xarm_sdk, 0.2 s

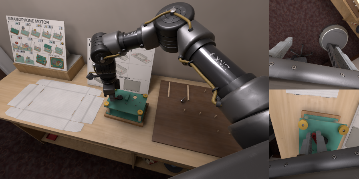R 548 -33 130, 0 1 -100, 98 -22 0, 13. L 295 458 311, 0 0 -100, 0 -100 0, 110. Base. Head -17 48. Camera 126 -23 647, 64 -19 -75, -29 -96 0
right.set_servo_cartesian([547.9, -33.0, 130.0, -179.8, -0.5, 77.4])
right.set_gripper_position(99)
left.set_servo_cartesian([295.5, 458.2, 311.4, 179.9, 0.1, 0.0])
left.set_gripper_position(850)
base.move(0.0, 0.0, 0.0)
head.move(-16.9, 48.2)

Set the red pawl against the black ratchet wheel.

right.set_servo_cartesian([547.8, -33.0, 129.7, -179.8, -0.5, 77.3])
right.set_gripper_position(3)
left.set_servo_cartesian([295.4, 458.8, 311.1, 179.9, 0.1, 0.0])
